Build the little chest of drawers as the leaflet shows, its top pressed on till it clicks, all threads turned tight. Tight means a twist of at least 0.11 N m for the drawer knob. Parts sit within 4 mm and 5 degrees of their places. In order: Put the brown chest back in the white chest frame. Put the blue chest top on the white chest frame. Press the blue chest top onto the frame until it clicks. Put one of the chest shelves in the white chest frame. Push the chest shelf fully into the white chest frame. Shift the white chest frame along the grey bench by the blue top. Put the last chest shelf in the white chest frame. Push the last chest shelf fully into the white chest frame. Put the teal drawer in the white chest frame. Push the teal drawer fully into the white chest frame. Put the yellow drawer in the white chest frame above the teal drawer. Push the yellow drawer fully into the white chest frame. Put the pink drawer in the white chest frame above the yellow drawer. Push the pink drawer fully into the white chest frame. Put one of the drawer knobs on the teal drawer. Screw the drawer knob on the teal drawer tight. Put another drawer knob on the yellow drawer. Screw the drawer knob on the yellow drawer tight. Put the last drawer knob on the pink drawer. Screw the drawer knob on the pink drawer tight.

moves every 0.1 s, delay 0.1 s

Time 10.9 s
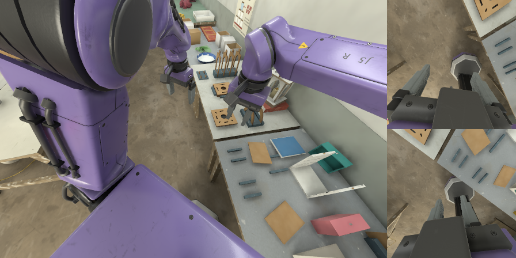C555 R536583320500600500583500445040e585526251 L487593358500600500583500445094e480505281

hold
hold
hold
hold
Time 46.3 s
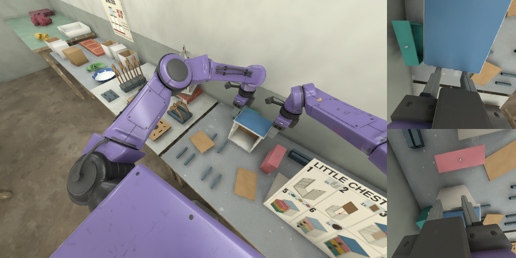C555 R594628337501600499434500425044e602556256 L558628368499600502434500425045e485551332

hold
hold
R496500501 L504500495
R496503502 L504503495
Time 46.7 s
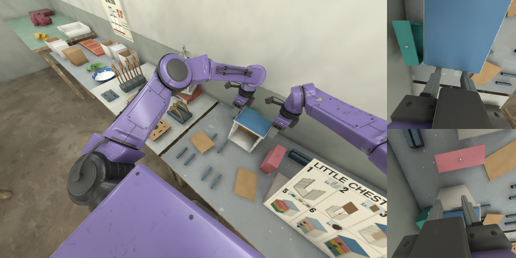C555 R594628337501600499434500425044e602556256 L558628368499600501434500425045e485551332

R496505502 L504505495
R496504502 L503505496
R499502499 L499503499
R503500495 L496501502
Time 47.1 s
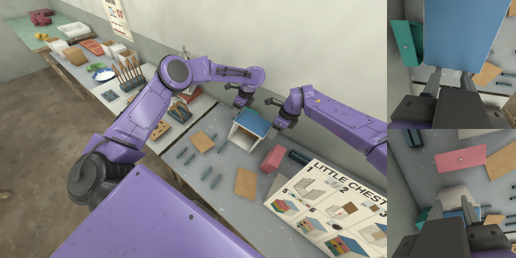C555 R594630337501600499434500425044e602557256 L558630368499600502434500425045e486552332

R505500494 L495500504
R507500494 L494500505
L496500504
hold
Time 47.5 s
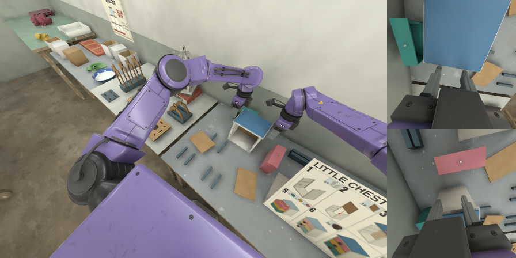C555 R595630336500600500434500425044e604557255 L556630369500600501434500425044e484552333

L499500501
hold
hold
R500498500 L500498499
R500492500e500491500 L500492500e499493501
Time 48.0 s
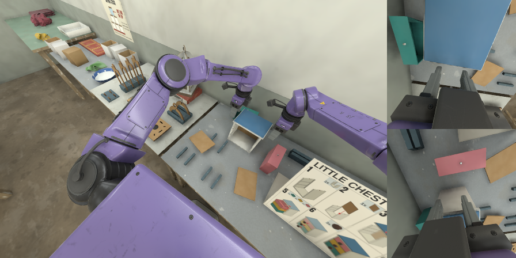C555 R596630336500600500434500425044e604557254 L556630370500600500434500425044e484552333

R500483500e500481500 L500482500e499483501
R500473500e500472500 L500473500e499474501
R499467499e500468500 L500466499e500469500
R499464499e500467499 L500464499e499467499
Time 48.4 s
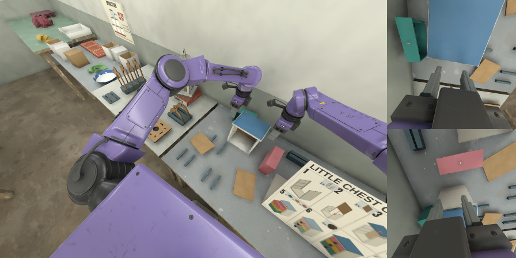C555 R596630336500600500434500425044e604558254 L556630370500600500434500425044e484554333

R500466500e500468499 L500466500e500468499
R500468500e500470500 L500469500e500470500
R500474500e500472501 L500474500e500472500
R500481500e500477501 L500481500e501478501
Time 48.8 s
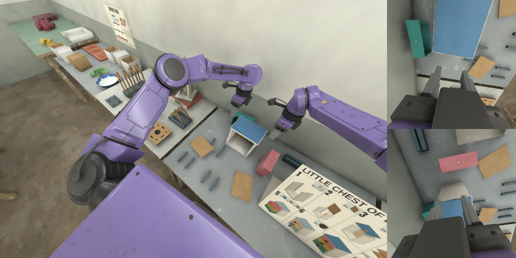C555 R596629336500600500434500425044e604557254 L556629370500600500434500425044e484553333

hold
hold
hold
hold
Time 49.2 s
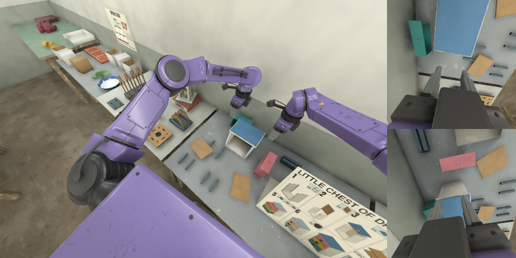C555 R596631336500600500434500425044e604557254 L556631370500600500434500425044e484553333

hold
hold
B500500503
R500499500 B500500516
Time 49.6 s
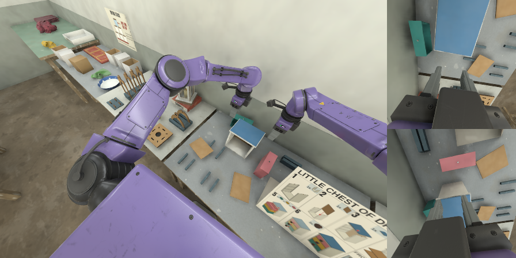C555 R596630336500600500434500425044e604557254 L556631370500600500434500425044e484553333

B500500534
R498499502 L498500501 B500500551
L496500502 B500500556
R496499502 B500500550
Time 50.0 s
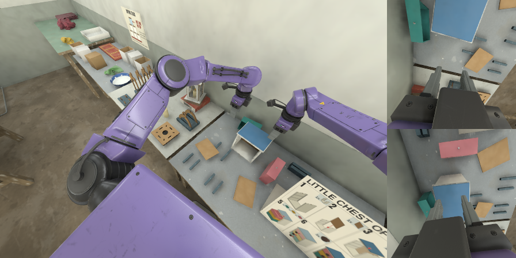C555 R595630336500600500434500425044e604557252 L556631370500600501434500425044e485553334

R499500500 B500500533
R502500498
R505500496 L504499497
R504500497
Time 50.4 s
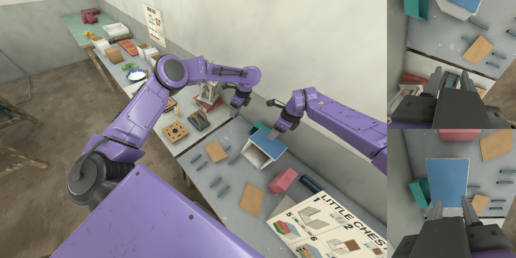C555 R596630336500600500434500425044e605557254 L556631370500600500434500425044e484552333

hold
L499500501
hold
hold
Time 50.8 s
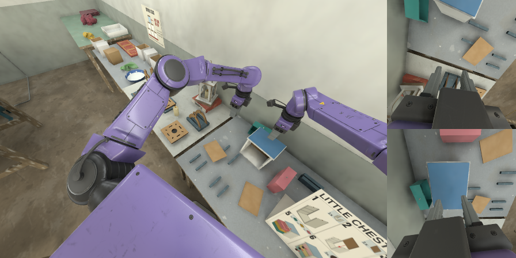C555 R596630336500600500434500425044e604557254 L556631370500600500434500425044e484552333

hold
R501500499500500500480 L493511498500503501480
L484524497500506502500
L471542496499510503500
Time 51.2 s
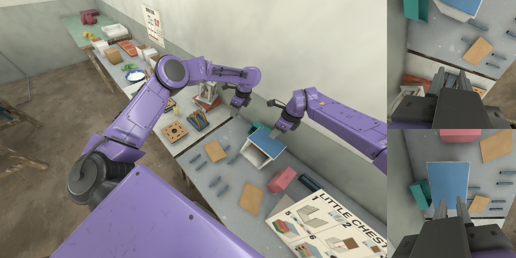C554 R596630336500600500434500425024e604557254 L555632370499600500433500426024e483553334

L463553495499513503500
L459561494499514503500
R498501499 L457564493499515502500e474521514
R487505495498500499500 L457563492499514500500
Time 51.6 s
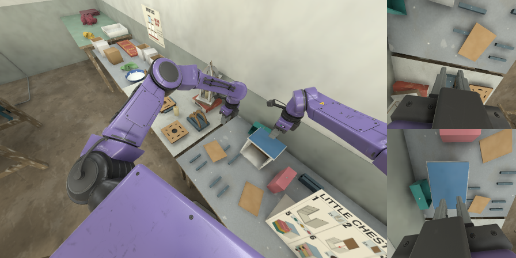C555 R596630336500600500434500425024e604557254 L544649368496600500423497436024e478556337

R472510490496499499500 L455563490499514499500
R453517484494498498500 L455560488500514497500
R441522479493498497500 L456557485500514497500
R434527474493498496500 L462547485501512497500e475516506
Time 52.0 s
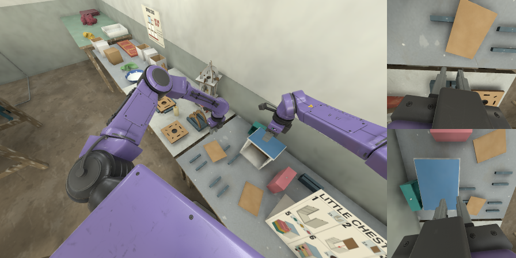C555 R586634332502600496435498424024e603557255 L529670364497600500414497449024e469563341

R434531471493499495500 L470536486501510498500
R437536470496500495500 L483521491
R441541470499503495500
R446550476505507497500
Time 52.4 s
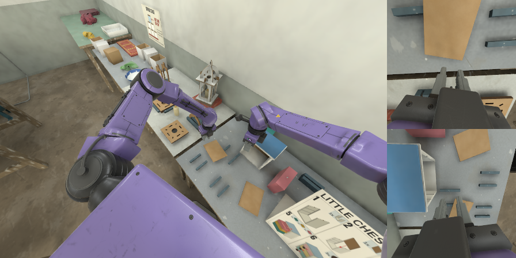C555 R565644323508599489436497424024e598557260 L520681360500600501409500459024e462567342

R451557483509513499500 L500500500
R453562494511521503500
R455561503511528506500
R460552508507529508500
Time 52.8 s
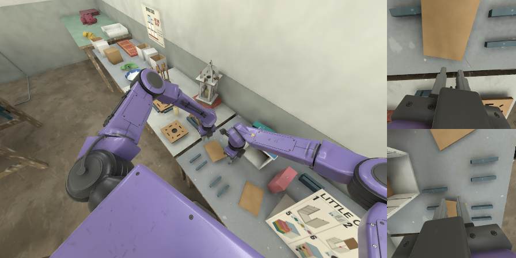C555 R548662318508600497424504435024e594566264 L519681360500600501409500459024e462567343

R468539508504526507500
R480523505501518505500
hold
hold
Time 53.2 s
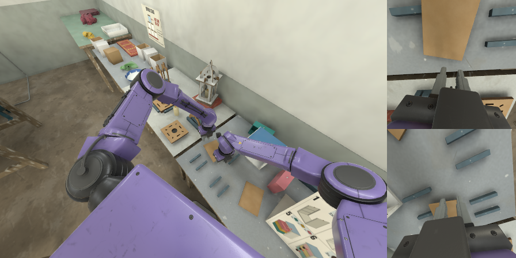C555 R538675320500600500409500458024e589579267 L519681360500600501409500459024e462567342

hold
hold
hold
R500508501 L499508500
R500517501 L499517500
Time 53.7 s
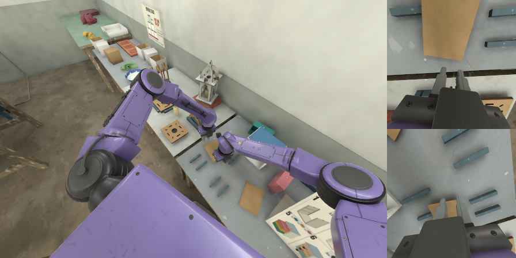C555 R538675320500600500409500459024e589580267 L519681360500600501409500459024e462567343

R500526501500499499500 L499525500
R501527501 L500526500
R500524500 L500523500
R499517501 L500517499
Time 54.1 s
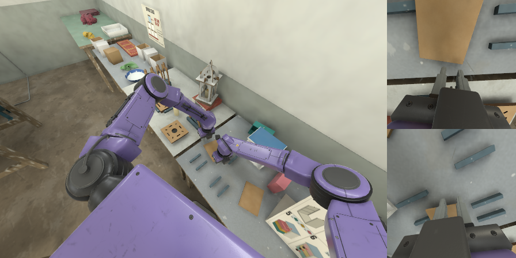C555 R538682320500600500409500459024e587584267 L519688360500600500409500459024e464572342

R499510503 L502509497
R498505504 L502503495
R498502506 L503500493
R497501506 L503500493
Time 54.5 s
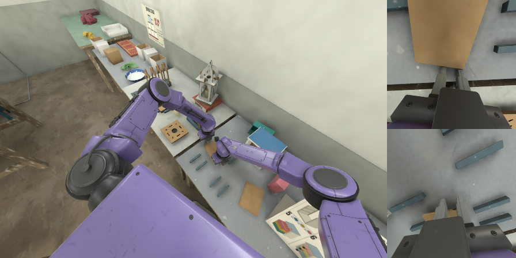C555 R537687321500600500409500459024e585588268 L520692360500600501409500459024e466574342

R498500505 L502499495
L502498496
R499497503 L502489496
R499493503 L503478495e490487502
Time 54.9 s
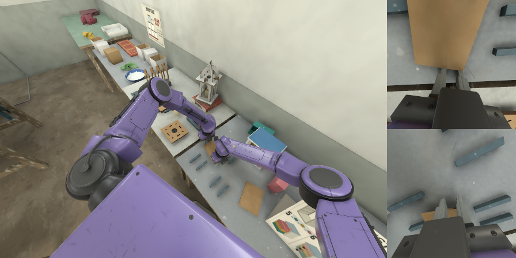C555 R537687322501600499409500459024e583588268 L520692359499600501409500459024e467574342

R501484501 L504470494498500499500
R505476499502499501500 L507467491
R518473491502497501500 L518470481498497499500
R533473482501495501500 L530473471499495499500
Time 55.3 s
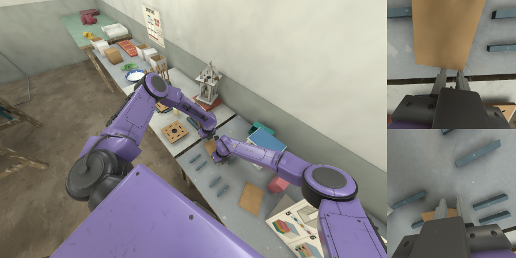C555 R538684321501600499409501459024e585586268 L520685359499600501409500459024e464570342

R545475474501493501500 L540476462499494499500
R550476470501493501500 L545477458498493500500
R551476469501492501500 L546477456498493500500e531487489
R551476470501493501500 L546476456498492499500
